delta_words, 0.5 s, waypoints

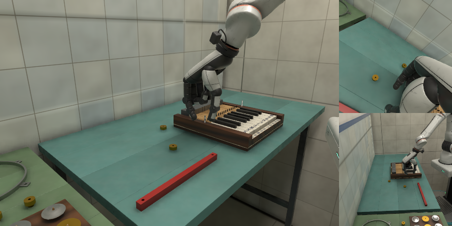R 98 239 699, 6 98 -18, -71 17 68, 26, tips 21 34 176, 22 100 178, 9 62 105, -14 57 94, -30 55 85. Base. Camera 350, 0 31 95, 100 1 0

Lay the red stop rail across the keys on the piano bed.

R left 49 down 27 near 144 tipaway 6 ccw 1 tipleft 9 close 1t500501500i500499500m500500500r500500500l501500500 B500500500
